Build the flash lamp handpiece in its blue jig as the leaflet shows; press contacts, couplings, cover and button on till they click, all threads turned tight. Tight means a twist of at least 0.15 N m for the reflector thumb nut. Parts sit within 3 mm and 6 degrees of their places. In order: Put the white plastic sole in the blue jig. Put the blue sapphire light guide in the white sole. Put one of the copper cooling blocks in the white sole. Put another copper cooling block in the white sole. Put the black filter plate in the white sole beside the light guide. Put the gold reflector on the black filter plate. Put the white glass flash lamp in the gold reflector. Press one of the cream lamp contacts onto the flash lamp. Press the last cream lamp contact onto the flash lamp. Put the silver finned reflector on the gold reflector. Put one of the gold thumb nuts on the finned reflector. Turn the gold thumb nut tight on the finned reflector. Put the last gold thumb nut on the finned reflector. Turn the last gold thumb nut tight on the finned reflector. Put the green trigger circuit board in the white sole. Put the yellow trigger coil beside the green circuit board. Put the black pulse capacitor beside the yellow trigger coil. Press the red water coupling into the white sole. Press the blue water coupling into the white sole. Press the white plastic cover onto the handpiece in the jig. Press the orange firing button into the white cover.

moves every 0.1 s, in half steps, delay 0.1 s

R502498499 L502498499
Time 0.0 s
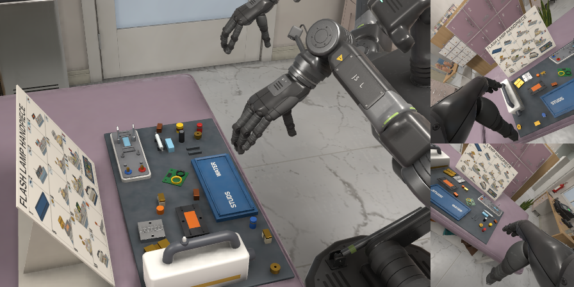C537 R528676599500600500405500467096t515488623i521606624m504606625r487607622l472604602e618636646 L529661474500600500595500533096t515512623i521394624m504394625r487393622l472396602e592635416

hold
R498498501498498501500
R493498504498496501500e486522513
R485500508496494501500e475538522
R476506510494490500500e463552527
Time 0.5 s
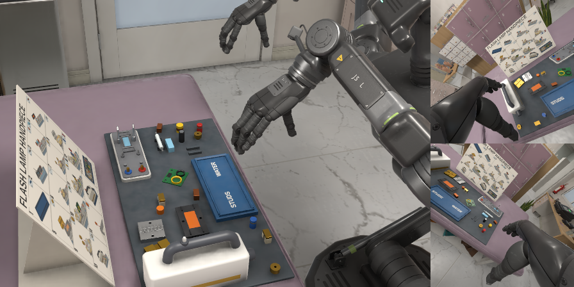C537 R526676599500600498406499465096t515488623i521606624m504606625r487607622l472604602e615640649 L529661474500600500595500533096t515512623i521394624m504394625r487393622l472396602e592635416

R468508510491486502500e454562531
R463512504491482502500e442570530
R457516498491478502500e430578526
R451520490493476502500e417578516
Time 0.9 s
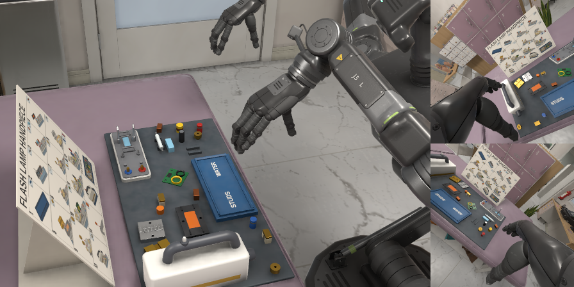C537 R518679601500600492411496454096t515488623i521606624m504606625r487607622l472604602e604653654 L529661474500600500595500533096t515512623i521394624m504394625r487393622l472396602e592635416

R443522480496472501500e403574506
R441520467498470501500e395568496
R441518457499466502500e392562486
R444514447503466503500e392552476
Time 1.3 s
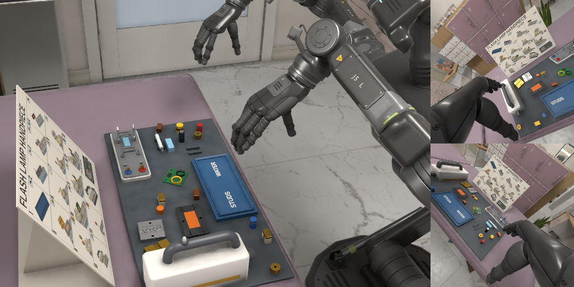C537 R506684595501599489422494437096t515488623i521606624m504606625r487607622l472604602e584667654 L529661474500600500595500533096t515512623i521394624m504394625r487393622l472396602e592635416

R450510442508466502500e395538467
R455506440510470503500e402526462
R462498442509472505500e416514460
R469496446509474505500e430506462
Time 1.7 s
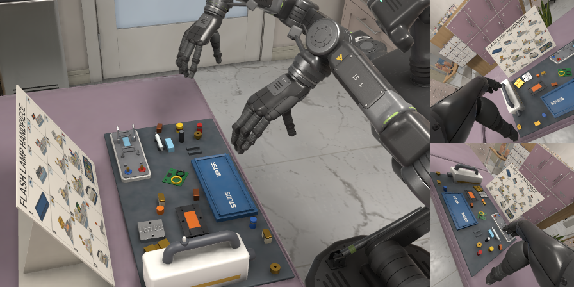C537 R497686583502600495438497421096t515488623i521606624m504606625r487607622l472604602e565673646 L529661474500600500595500533096t515512623i521394624m504394625r487393622l472396602e592635416

R477494454508478502500e443500466
R483494464508484502500
R492494477505490504500
R497496489501496502500
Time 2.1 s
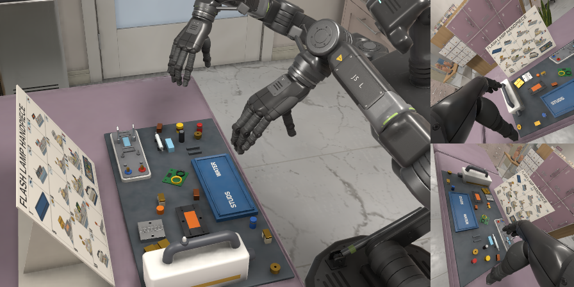C537 R492685576500600500448500414096t515488623i521606624m504606625r487607622l472604602e556673641 L529661474500600500595500533096t515512623i521394624m504394625r487393622l472396602e592635416

hold
hold
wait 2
R504496499
R505494497
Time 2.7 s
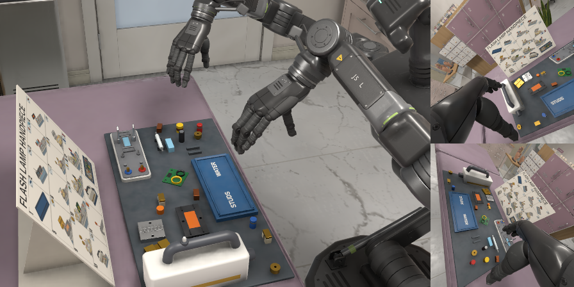C537 R492685576500600500449500414096t515488623i521606624m504606625r487607622l472604602e556673641 L529661474500600500595500533096t515512623i521394624m504394625r487393622l472396602e592635416

R505494497
hold
hold
R476508483500514500500t500504501i500497501m500496500r500496500l500497502
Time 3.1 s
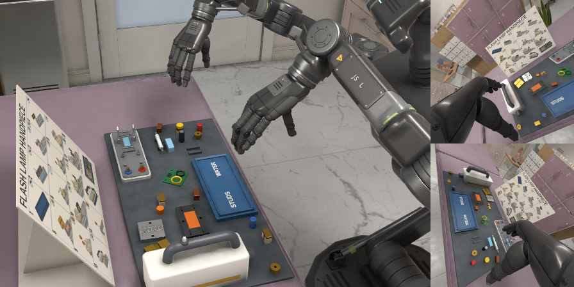C537 R493685576500600500449500414096t515488623i521606624m504606625r487607622l472604602e556673641 L529661474500600500595500533096t515512623i521394624m504394625r487393622l472396602e592635416

R446520462500528500500i500495501m500495500r500495500
R419532442500540500500m500495500r500495500l500497502
R406534434502548501500t500505500i500495500m500495500r500495500l500496502
R399538430502552501500t500507502i500497501m500499500
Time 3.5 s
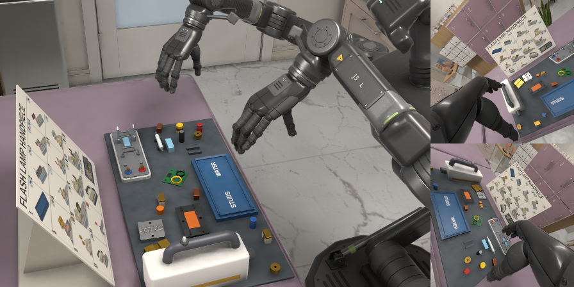C537 R481690568501600500433500426094t515492624i521600625m504601625r488601622l472601604e546675632 L529661474500600500595500533096t515512623i521394624m504394625r487393622l472396602e592635416

R398538428499554502500t500521503i500490502m500495501e433502419
R401540431499552502500t500505501i500498500m500499500
R406542434501550502500t500513500i500493500m500495500
R424554446501540502500t501521499i500489501m500493500
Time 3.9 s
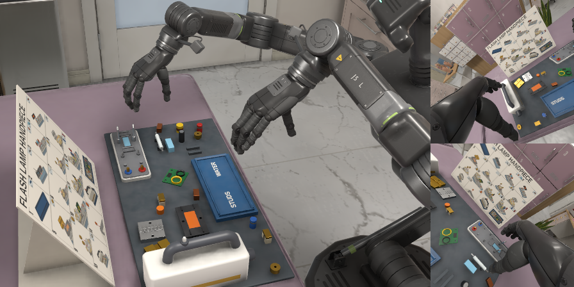C537 R460698554501600500411501455075t515505627i521594626m504597626r488598622l472598606e533675615 L529661474500600500595500533096t515512623i521394624m504394625r487393622l472396602e592635416

R446560462501528502500t500490498i500504499m500501500
R472558482501516502500
R491550493
R502530501
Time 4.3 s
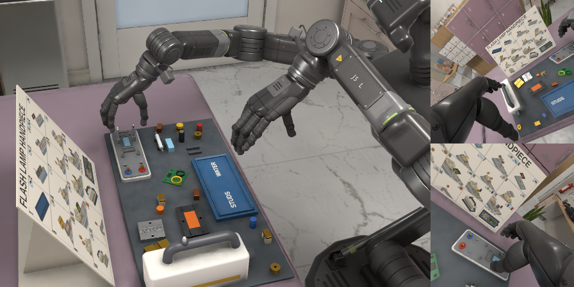C537 R451710548501600501404501471081t515500625i521596626m504597626r488598622l472598606e530679607 L529661474500600500595500533096t515512623i521394624m504394625r487393622l472396602e592635416

R502512499499500502500
Ri500501500
R502496499
hold
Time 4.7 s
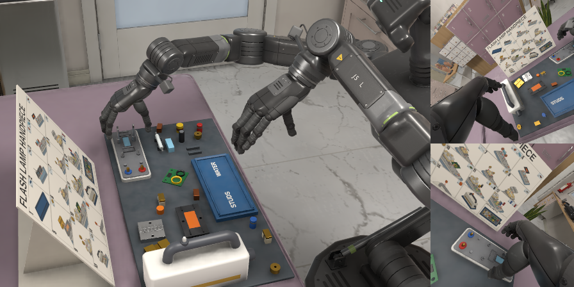C537 R451713548500600500404500471087t515496624i521598625m504598626r488598622l472598606e530680608 L529661474500600500595500533096t515512623i521394624m504394625r487393622l472396602e592635416

R502502501t500503501i500498501r500498500l500499501
R502510501t500512501i500493501m500497500
R502528501t500503500i500498500m500499500
R502546499t500513501i500494501m500497500e503516503
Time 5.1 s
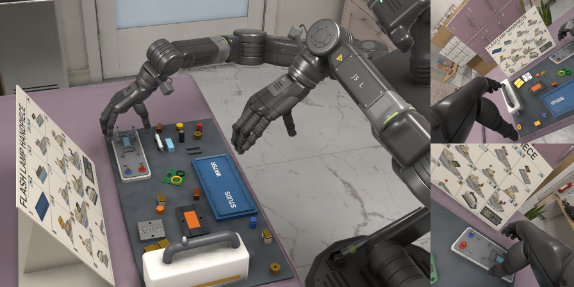C537 R451715548500600500404500471076t515503625i521593626m504596626r488597622l472596607e530682608 L529661474500600500595500533096t515512623i521394624m504394625r487393622l472396602e592635416

R502560499t500494499i500503499m500499500e503520503
R502564499
R502556499m500501500
R502544499
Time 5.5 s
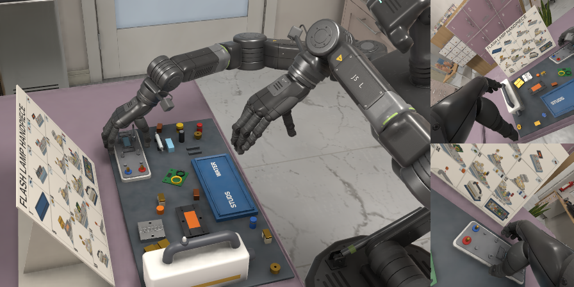C537 R450728548500600500404500471082t515499625i521596625m504595626r488597622l472596607e531686609 L529661474500600500595500533096t515512623i521394624m504394625r487393622l472396602e592635416

R502528499
hold
hold
hold
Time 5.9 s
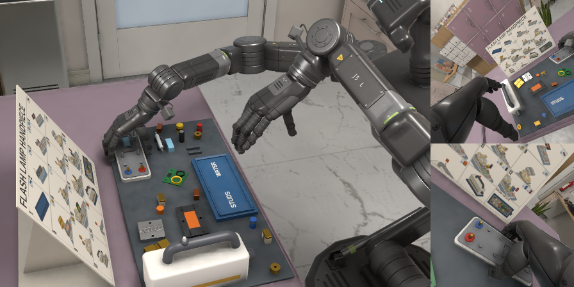C537 R450731548500600500404500471083t515498624i521596625m504596625r488597622l472596607e532688609 L529661474500600500595500533096t515512623i521394624m504394625r487393622l472396602e592635416

R502502501t500503500i500496500m500497500r500497500l500497501
Rt500508500i500491500m500492500r500492500l500495502
Rt500503500i500499500m500499500r500493500
Rt500511501i500494501m500495501r500494500l500498501
Rt501525499i500489500m500491500
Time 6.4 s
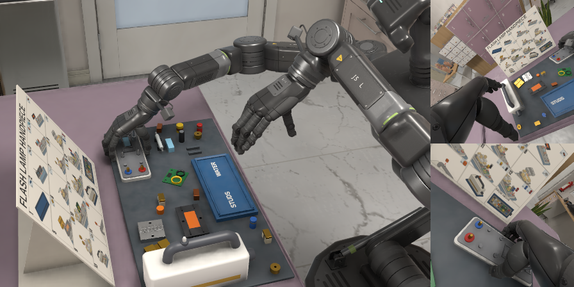C537 R450731548499600500404499471077t515501624i521592625m504595625r488590622l472590609e532688609 L529661474500600500595500533096t515512623i521394624m504394625r487393622l472396602e592635416

Rt502539496i499480500m500487500r500495500
hold
Rt502538494i499480499m500490499r500494500l500498500
Rt502537494
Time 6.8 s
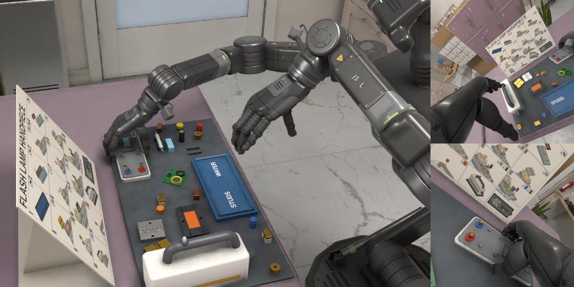C537 R450731548500600500404500471070t515505625i521590626m504591625r487590622l472589609e532688609 L529661474500600500595500533096t515512623i521394624m504394625r487393622l472396602e592635416

R504498499500498500500i500479498
R507476498500494500500
R514454496500486500500
R524446490500470500500
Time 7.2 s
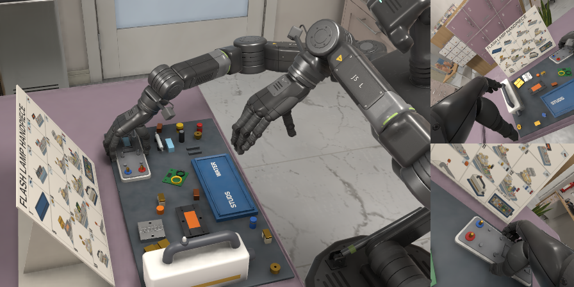C537 R451730548500600500405500468070t516505625i521590625m503591625r487590622l472587609e532687610 L529661474500600500595500533096t515512623i521394624m504394625r487393622l472396602e592635416

R535458485500454500500
R540474482500444500500
R541480480500440500500
R540484482500442500500t500536494i500478499m501490499r501494500e503496505
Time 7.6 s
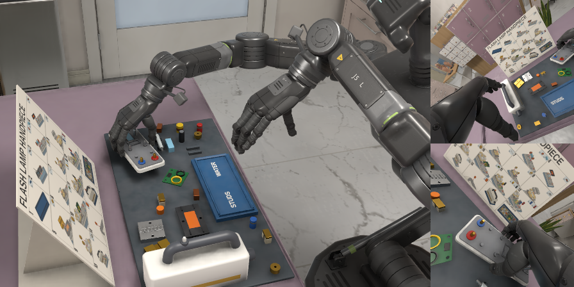C537 R458723545500600500420500440070t516506625i521590625m503591625r487589622l472587609e533686613 L529661474500600500595500533096t515512623i521394624m504394625r487393622l472396602e592635416

R540484482498442499500e500496500
R540482482498442499500
R543484481500442500500
R541484480500442500500
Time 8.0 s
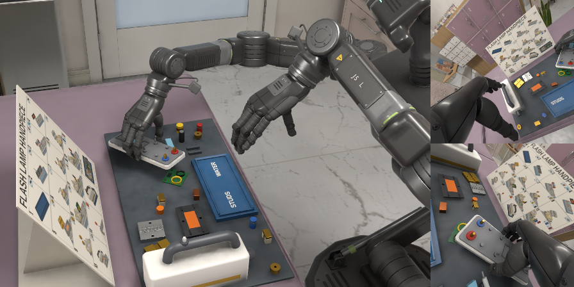C537 R465720541500600500450500413070t516506625i521590625m504591625r488588622l472587609e533685613 L529661474500600500595500533096t515512623i521394624m504394625r487393622l472396602e592635416

R540484482500442500500
R540482482500442500500
R543484481500442500500
R540484482500442500500
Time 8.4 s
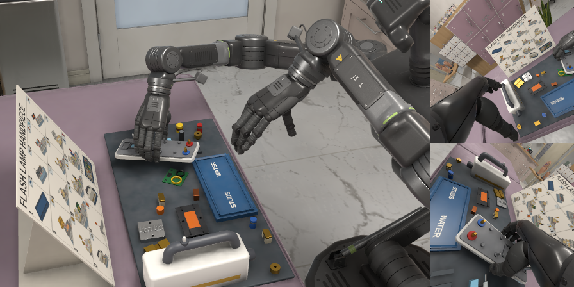C537 R472718538500600500484500401070t515506625i522590625m504591625r488587621l472587609e532686610 L529661474500600500595500533096t515512623i521394624m504394625r487393622l472396602e592635416

R540486482500444500500
R541488480500442500500e483492464
R543492481502442501500e484490462
R543496481502442501500e484494460
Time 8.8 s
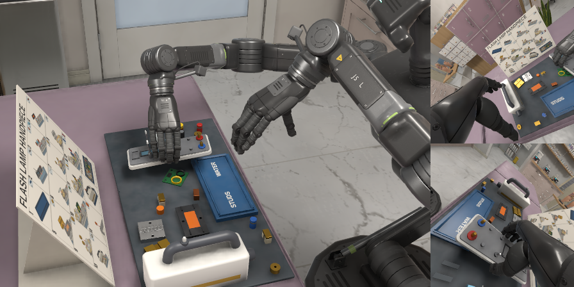C537 R481716534500600499529499404070t515506625i522590625m504591625r488587621l472587609e529685603 L529661474500600500595500533096t515512623i521394624m504394625r487393622l472396602e592635416

R540500482500444500500e487500459
R540502482501442498500e486500454
R540502482500442500500
R542502483502442501500
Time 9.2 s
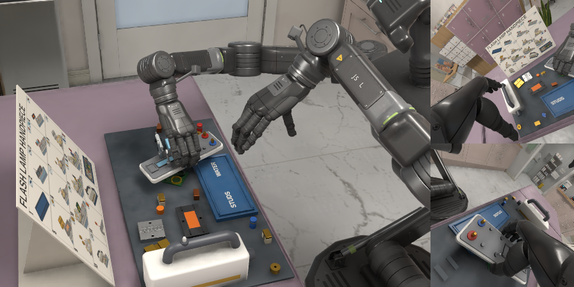C537 R489717531500600500564500423070t515506625i522590625m504591625r488587621l472587609e526685595 L529661474500600500595500533096t515512623i521394624m504394625r487393622l472396602e592635416

R542504483502442501500
R543502481500442500500e490486460
R541504480500444500500e491474466
R540502482500444500500e490466468
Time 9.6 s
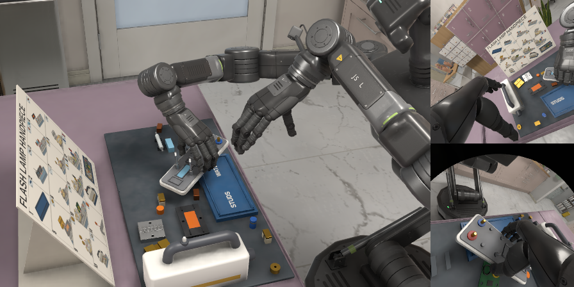C537 R497718527500600500589500455070t515506625i522590625m504591625r488587621l472587609e525683588 L529661474500600500595500533096t515512623i521394624m504394625r487393622l472396602e592635416

R540504482501442498500e491466464
R540502482500442500500e493464465
R542502483500444500500e495464465
R540502484500446500500e497464466
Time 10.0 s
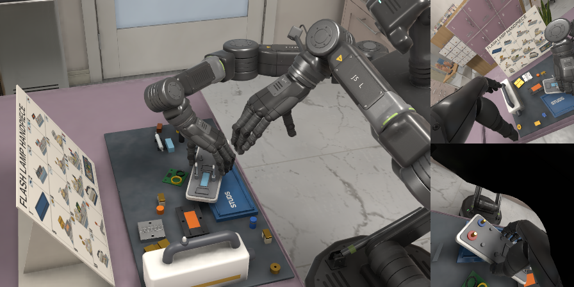C537 R504720524500600500600500494070t515506625i522590625m504591625r488587621l472587609e523676582 L529661473500600500595500533096t515512623i521394624m504394625r487393622l472396602e592635416

R535504485500450500500e497466466
R528508487500460500500e498470470
R521512493500474500500e500480479
R511508497500486500500e500490485
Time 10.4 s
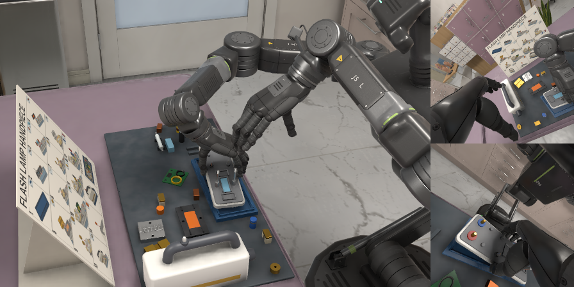C537 R510721521500600500597500523070t515506625i522590625m504591625r488587621l472587609e523670578 L529661473500600500595500533096t515512623i521394624m504394625r487393622l472396602e592635416

Re500496492
hold
hold
hold
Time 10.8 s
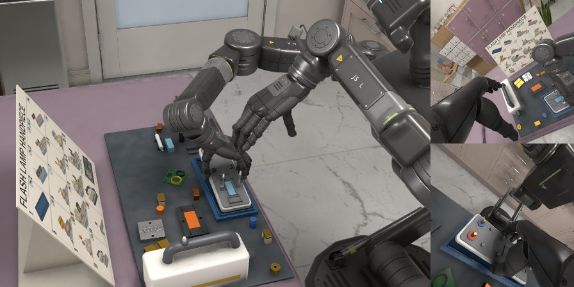C537 R512723521500600500596500529070t515506625i522590625m504591625r488587621l472587609e523669577 L529661473500600500595500533096t515512623i521394624m504394625r487393622l472396602e592635416

hold
hold
R501496502
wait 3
R501498502490500497500
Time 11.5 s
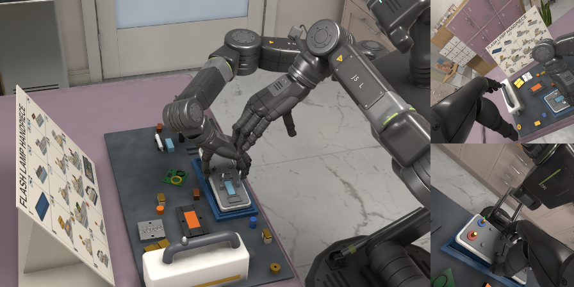C537 R511723521500600500596500529070t515506625i522590625m504591625r488587621l472587609e523669577 L529661473500600500595500533096t515512623i521394624m504394625r487393622l472396602e592635416

R499500504483500493500
R498500506481500493500
R497498503483500495500
R499496502488500497500
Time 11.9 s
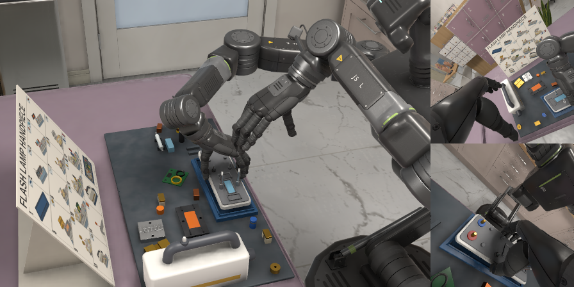C537 R511723521504599488596499529070t515506625i522590625m504591625r488587621l472587609e523671582 L529661473500600500595500533096t515512623i521394624m504394625r487393622l472396602e592635416

Rt502536494r500495500
hold
hold
R502498501
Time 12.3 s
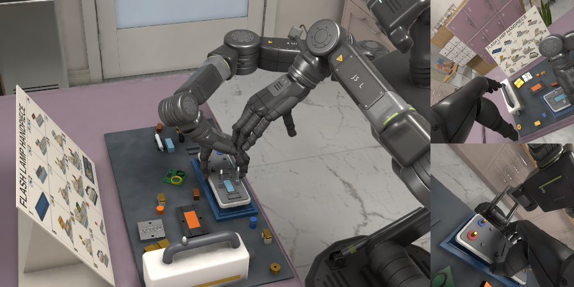C537 R511723521505599486596499529070t516506625i522590625m504591625r488586621l472587609e523672582 L529661473500600500595500533096t515512623i521394624m504394625r487393622l472396602e592635416

R502500501
R502504499
R502506499
R502506501
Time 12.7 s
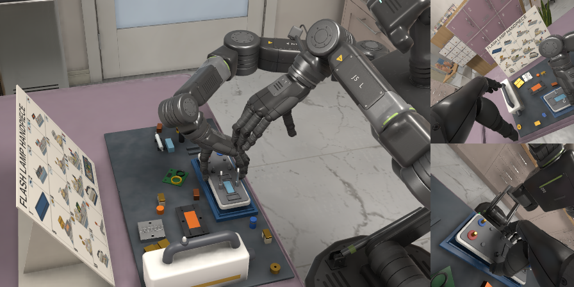C537 R511725521505599487596499529070t516506625i522590625m504591625r488586621l472587609e523672582 L529661473500600500595500533096t515512623i521394624m504394625r487393622l472396602e592635416

R502506501
R502508501
R502508501
R502506501
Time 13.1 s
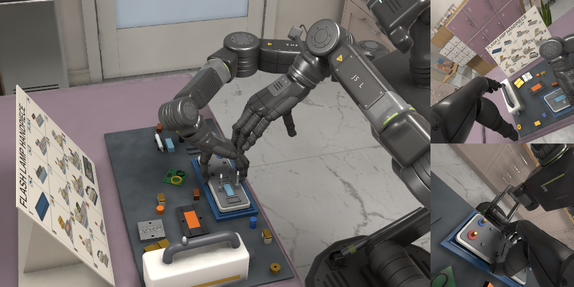C537 R511727521505599486596499529070t516506625i522590625m504591625r488586621l472587609e523673582 L529661473500600500595500533096t515512623i521394624m504394625r487393622l472396602e592635416

R502496501
hold
hold
hold
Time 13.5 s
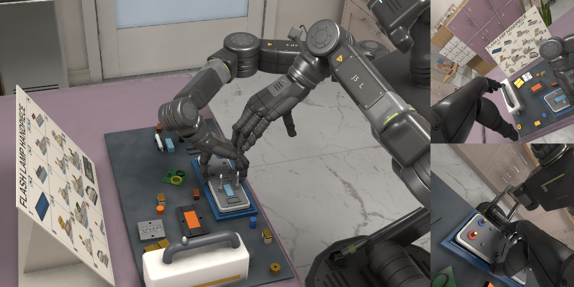C537 R511727521505599487596499529070t516506625i522590625m504591625r488586621l472587609e523674582 L529661473500600500595500533096t515512623i521394624m504394625r487393622l472396602e592635416

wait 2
R502498501t500527497i499483500m500492499
R502498501500498500500t500509500i500494500m500497500r500499500
Rt500499500i500501500m500501500r500501500
R502498501500500500500t500499500m500502500r500502500l500502500
Rt500499500i500502500m500502500r500502500l501500500
